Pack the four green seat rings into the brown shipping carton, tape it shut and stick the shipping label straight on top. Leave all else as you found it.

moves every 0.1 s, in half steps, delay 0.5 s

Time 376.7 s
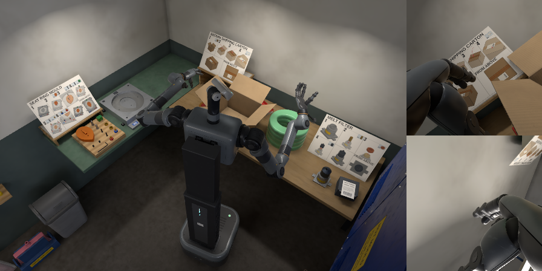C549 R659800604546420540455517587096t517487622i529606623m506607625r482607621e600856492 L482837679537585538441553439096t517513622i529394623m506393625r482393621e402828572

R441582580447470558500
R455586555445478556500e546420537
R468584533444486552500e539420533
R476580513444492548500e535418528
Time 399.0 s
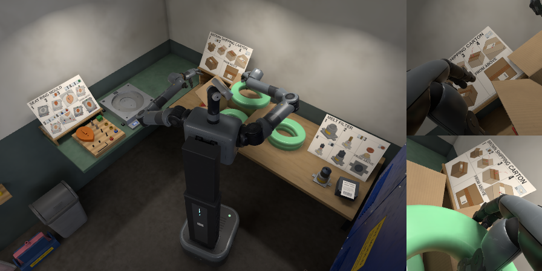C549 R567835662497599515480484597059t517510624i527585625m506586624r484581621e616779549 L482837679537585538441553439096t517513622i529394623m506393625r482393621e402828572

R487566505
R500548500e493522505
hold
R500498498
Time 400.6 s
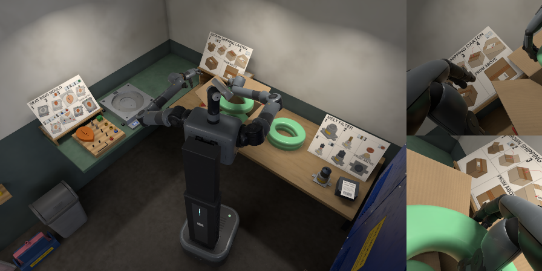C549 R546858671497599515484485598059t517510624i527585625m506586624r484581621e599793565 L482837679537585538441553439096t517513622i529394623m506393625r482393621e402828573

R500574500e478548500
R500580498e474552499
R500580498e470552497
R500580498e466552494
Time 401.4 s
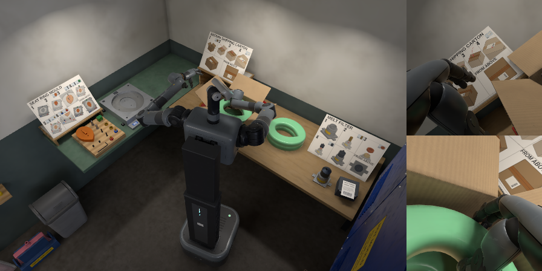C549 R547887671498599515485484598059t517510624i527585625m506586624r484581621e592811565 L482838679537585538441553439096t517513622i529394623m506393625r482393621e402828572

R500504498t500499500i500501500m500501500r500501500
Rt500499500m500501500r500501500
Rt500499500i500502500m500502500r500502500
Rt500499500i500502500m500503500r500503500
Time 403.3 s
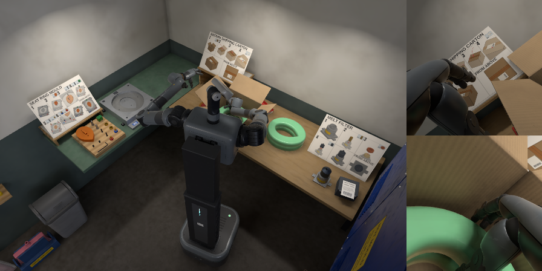C549 R546903671498599515485485598077t517500624i528594625m506594625r483593621e582823564 L482837679537585538441553439096t517513622i529394623m506393625r482393621e402828572

R501396490e533430494
R502396484e531432489
R504394478e532430487
R509398475
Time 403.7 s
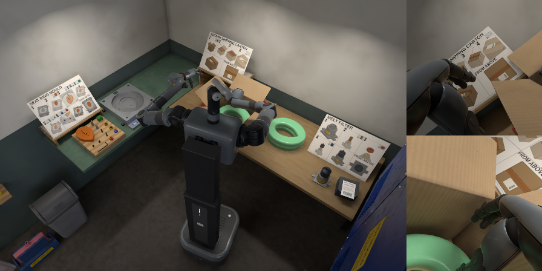C549 R546880671498599516485484598077t517500624i528593625m506594625r483593621e593810565 L482837679537585538441553439096t517513622i529394623m506393625r482393621e402828572

R519410474
R531424475t500498500i500501500m500501500r500502500
R549440475500498500500
R565458473500496500500t500497500i500503500m500503500r500503500e541464460
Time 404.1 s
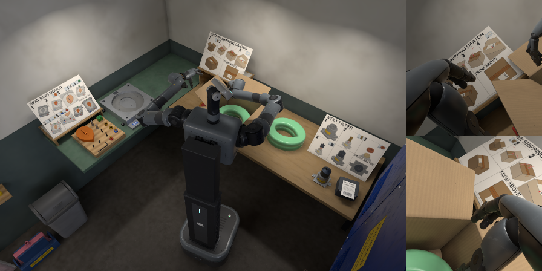C549 R547858669498599516485484598077t517500624i528593625m506594625r483593621e600795564 L482838679537585538441553439096t517513622i529394623m506393625r482393621e402828573

R582476473498496500500i500502500
R594488472498496500500t500497500i500503500m500503500r500503500
R600496471t500498500m500502500
R602496471500496500500t500497500i500503500m500503500r500503500
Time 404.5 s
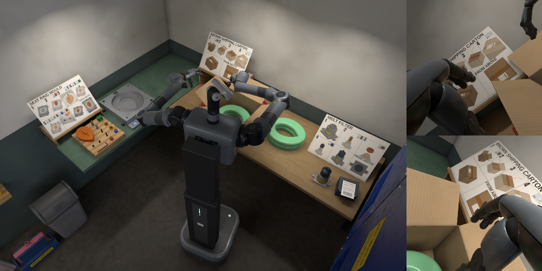C549 R550841664498599516485484598077t517500624i528594625m506594625r483593621e607784559 L482837679537585538441553439096t517513622i529394623m506393625r482393621e402828573

R602496471e535484444
R600496471498496500500t500498500i500503500m500503500r500503500
R598496471
R600500469500498500500t500498500m500502500r500502500
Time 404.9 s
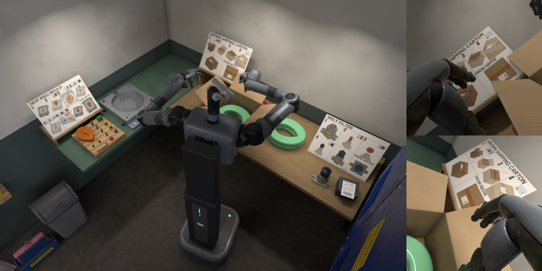C549 R570835657497599516482484597085t516496624i528597625m506597625r483597621e617778548 L482837679537585538441553439096t517513622i529394623m506393625r482393621e402828572

R600504467500498500500
R600508467m500501500r500501500
R598512467498498500500e514506465
R596516467e512506469
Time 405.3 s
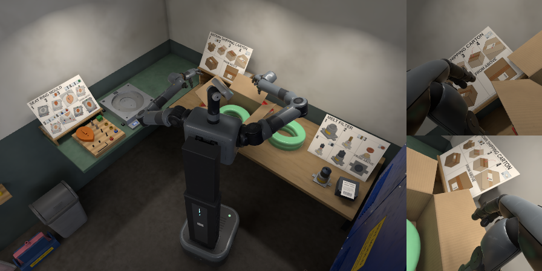C549 R592834651497599515479484597091t516493624i529601625m506600625r483600621e624776536 L482837679537585538441553439096t517513622i529394623m506393625r482393621e402828572

R590520466500498500500e511512471
R586528467e509516473
R574542472
R559556478
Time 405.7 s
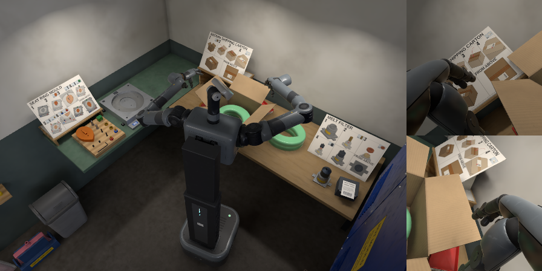C549 R614835644496599516478484596093t516492623i529601625m506601625r483601621e629776526 L482837679537585538441553439096t517513622i529394623m506393625r482393621e402828572

R538572486498498500500
R521584492
R508596497
R502604498e496544520
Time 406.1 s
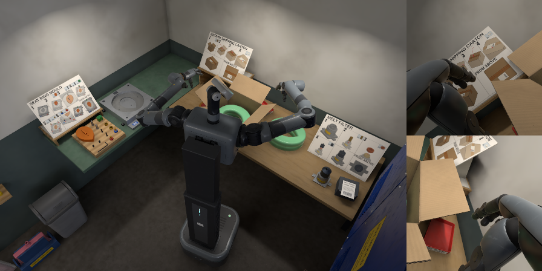C549 R633840636496599516477484596093t516492623i529601625m506602625r482602621e632779520 L482838679537585538441553439096t517513622i529394623m506393625r482393621e402828572

R500604500e492546521
R500596500e491550523
R500562500e493532511
R500522500e498510504
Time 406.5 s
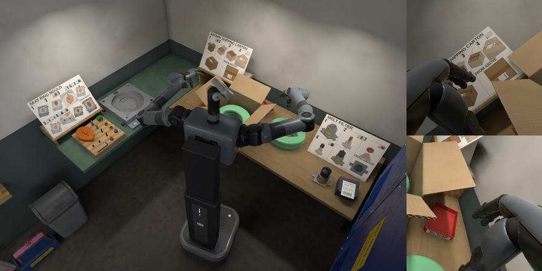C549 R640857633496599515476485596093t516492623i529601625m506602625r482602621e632787520 L482837679537585538441553439096t517513622i529394623m506393625r482393621e402828572

hold
hold
hold
hold
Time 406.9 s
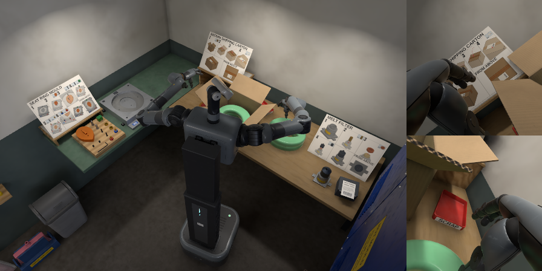C549 R640879633496599514476485596093t516492623i529601625m506602625r482602621e631797525 L482838679537585538441553439096t517513622i529394623m506393625r482393621e402828572

R498534500500496500500
R494566499502490500500
R492582499500488500500
R494578499500490500500t501501500m500499500r500499500
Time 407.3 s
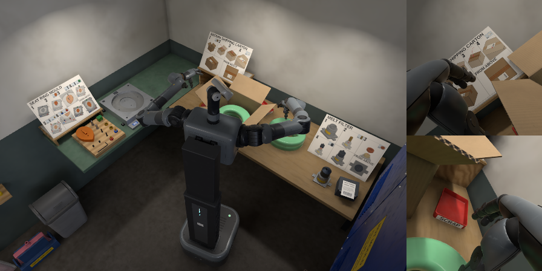C549 R640879633496599515476485596093t516492623i529601625m506602625r482602621e631798525 L482837679537585538441553439096t517513622i529394623m506393625r482393621e402828573

R494568499500492500500
R496554500t500502500i500498500m500498500r500498500
R498546500
R500540498i500499500
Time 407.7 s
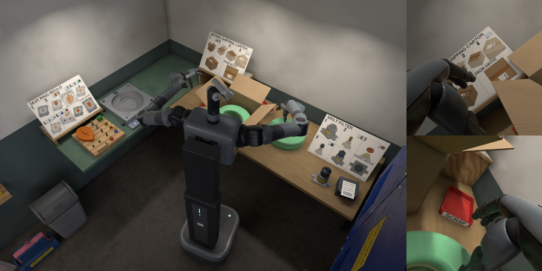C549 R640886633495599515473484595093t516492623i529601625m506602625r482602621e629804527 L482837679537585538441553439096t517513622i529394623m506393625r482393621e402828572

R500522500
R500508498
hold
Rt500504500i500498500m500497500r500497500
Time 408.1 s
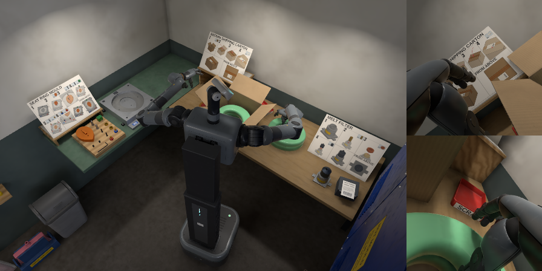C549 R638902633494599514467485593090t517493623i528600625m506600625r483600621e624816531 L482837679537585538441553439096t517513622i529394623m506393625r482393621e402828572

Rt500510500i499492500m500492500r501491500
Rt500513500i499489500m500488500r501487500
Rt500512500i499489500m500488500r501487500
Rt500513500i499489500m500488500r501488500
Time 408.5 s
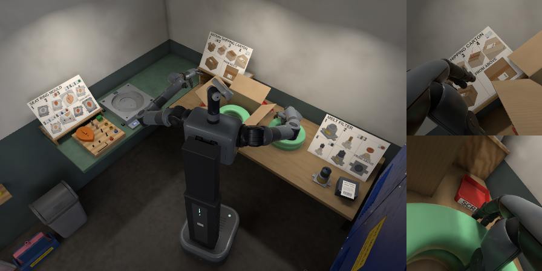C549 R638907633495599514467485593089t517494623i528600625m506600625r483600621e622820533 L482837679537585538441553439096t517513622i529394623m506393625r482393621e402828572

Rt500506500i500503500m500488500r501490500
Rt500501500m500499500r500495500
R500500500t501511500i500496500m500499500r500499500
Rt501524497i499485499m500497499r500499500
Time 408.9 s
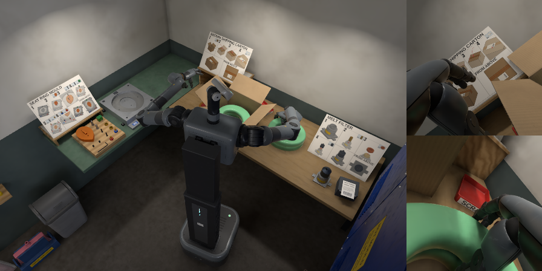C549 R638907633495599514467485593070t517504623i528591625m506591625r484590621e622820533 L482837679537585538441553439096t517513622i529394623m506393625r482393621e402828572

Rt502533494i498479498m500492498r500497500
Ri499485499m500490498
Rt502531493i499483498m500488498r500495499
hold
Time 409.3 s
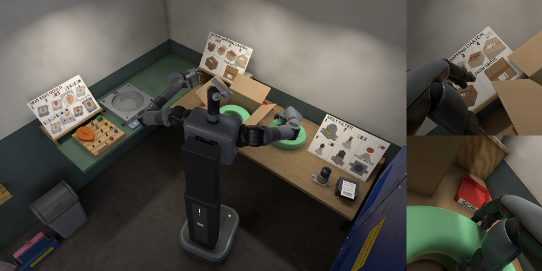C549 R638907633495599514467485593062t517508623i528591625m506584625r484580621e622820533 L482837679537585538441553439096t517513622i529394623m506393625r482393621e402828572

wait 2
R500476500e512480497
R502452498e524462485
R507436495e527454473
R509428489t501529494i499485499m500490498e527452471
R516418486e527448471
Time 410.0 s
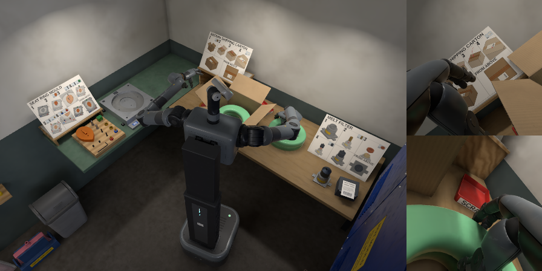C549 R638907633495599514467485593055t517513624i527585625m506584625r484582621e622820533 L482837679537585538441553439096t517513622i529394623m506393625r482393621e402828572

R518416484t501528495i499487499m500491499r500496500e524448466
R520416482t501527495e521450472
R520416482e517450474
R518414484
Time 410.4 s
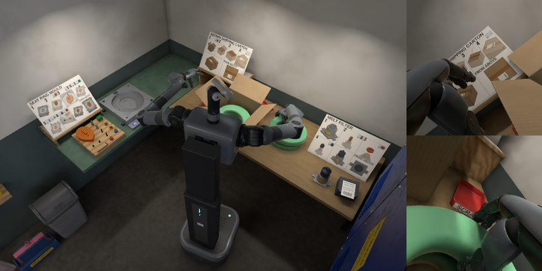C549 R639899633495599515467484593055t517512624i527584625m506584625r484581621e626814530 L482838679537585538441553439096t517513622i529394623m506393625r482393621e402828572

R516412486
R511408489
R507402495
R502396498e502454486
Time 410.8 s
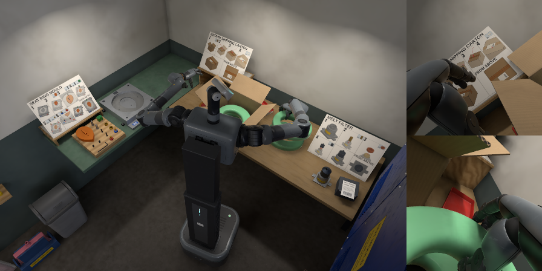C549 R643881629495599515467484593055t516512624i527584625m506584625r484582621e631802523 L482838679537585538441553439096t517513622i529394623m506393625r482393621e402828572

R498396500e501454492
R492402503e499462494
R481414508t502526495i499488499e496468496
R456444519
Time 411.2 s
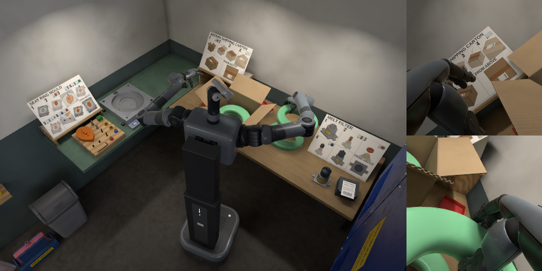C549 R646864626495599515467484593055t516512624i527584625m506584625r484582621e633793516 L482837679537585538441553439096t517513622i529394623m506393625r482393621e402828573

R430474530498502500500
R411494538498504500500
R405500542500504498500
R401502541500504498500e490486531
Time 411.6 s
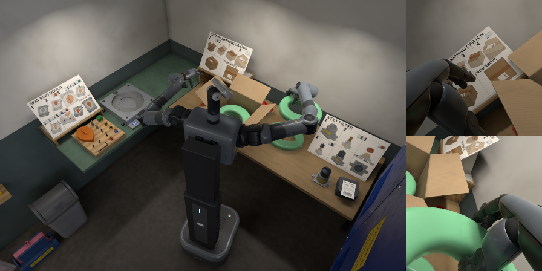C549 R646840626494599515467484593055t516512624i527584625m506584625r484582621e634784513 L482837679537585538441553439096t517513622i529394623m506393625r482393621e402828572

R401502539500504500500
R403500539500504500500
R405504540500504500500
R405502542500504500500
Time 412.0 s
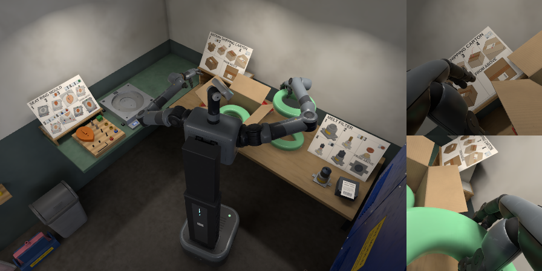C549 R635832631494599515468484594055t516512624i527584625m506584625r484582621e633780516 L482837679537585538441553439096t517513622i529394623m506393625r482393621e402828572

R403504539500504500500e475496558
R403502539500504500500
R403502539500504500500
R405502540500504500500
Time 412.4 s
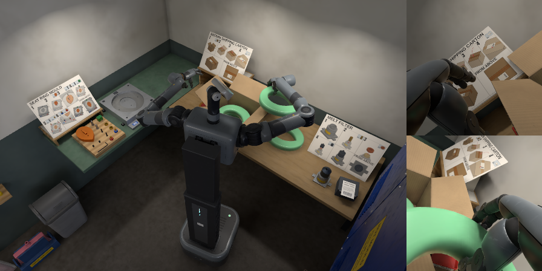C549 R614833640495599515471484595055t516512624i527584625m506584625r484582621e631779523 L482837679537585538441553439096t517513622i529394623m506393625r482393621e402828572

R403500539500504500500
R403500541500504500500e453506563
R405502542500504498500t503526495r500496500e447506562
R405504540500504498500e441508562
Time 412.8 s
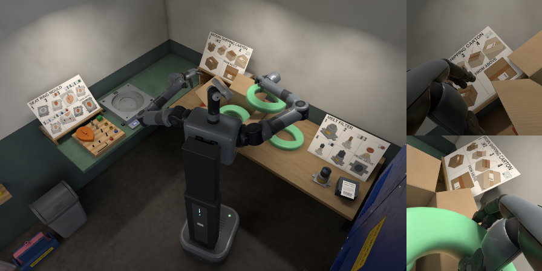C549 R593834650496599515474484595055t516512624i527584625m506584625r484582621e626779535 L482838679537585538441553439096t517513622i529394623m506393625r482393621e402828573

R407506538500504500500e437508557
R418514533500504500500
R437530525
R464552514
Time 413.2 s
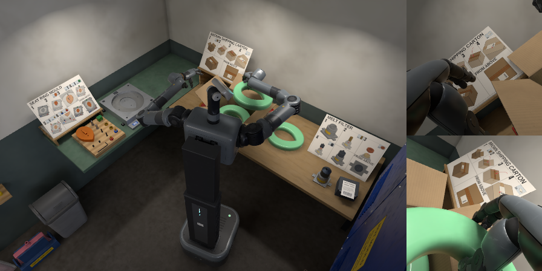C549 R570835660496599515478484596055t516512624i527584625m506584625r484582621e617781549 L482837679537585538441553439096t517513622i529394623m506393625r482393621e402828572

R487566505
R500548500
R502516498
hold
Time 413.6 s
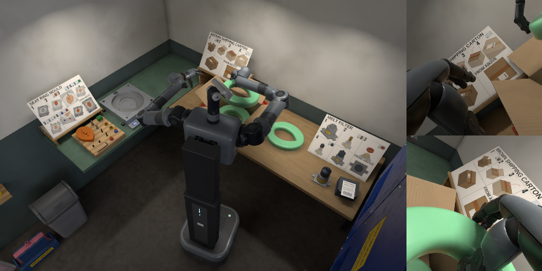C549 R550837669497599515480484597055t517512624i527584625m506584625r484582621e604783561 L482838679537585538441553439096t517513622i529394623m506393625r482393621e402828572

hold
hold
hold
R500522502
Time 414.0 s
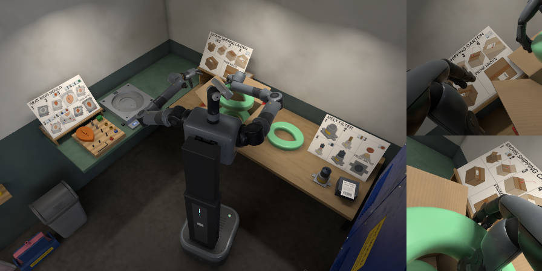C549 R545848671497599515481484597055t517512624i527584625m506583625r484581621e600791564 L482838679537585538441553439096t517513622i529394623m506393625r482393621e402828572

R500546504e489522505
R498556502498500500500e487526507
R498552502e490528503
R500556500e490532503
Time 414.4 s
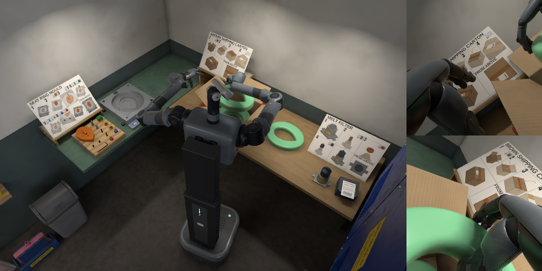C549 R545848671497599516481484597055t517512624i527584625m506583625r484581621e600791564 L482837679537585538441553439096t517513622i529394623m506393625r482393621e402828573

R500554498e490532503
R500554498t501526495i500488499e490532499
R500556500e486534500
R500564498e484538500
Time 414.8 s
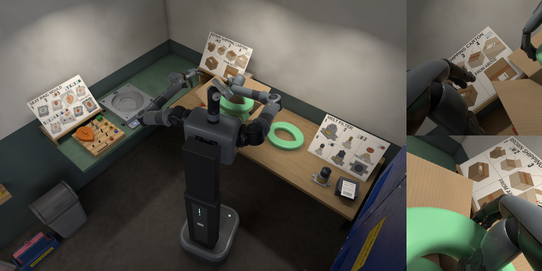C549 R545856672497599515481484597055t517512624i527584625m506583625r484581621e598795565 L482837679537585538441553439096t517513622i529394623m506393625r482393621e402828572

R500570498e480542500
R500574500e474548499
R500570500e472546499
R500556498t501525496i500489500e478532498
